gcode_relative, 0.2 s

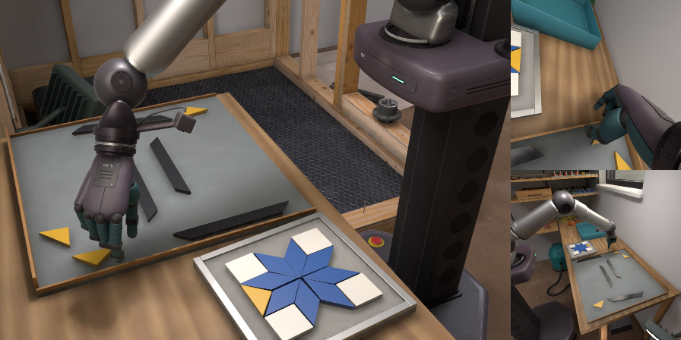R 704 180 70, -4 -3 -100, 58 81 -5, 21, tips 15 22 124, 15 73 126, 7 43 74, -10 40 66, -22 39 59. Base. Camera 794 858 650, -34 -75 -57, -91 41 0

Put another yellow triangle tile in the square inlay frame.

G91 G1 X19.1 Y-18.8 Z-5.1 A0.3 B-0.9 C3.7 S21.6
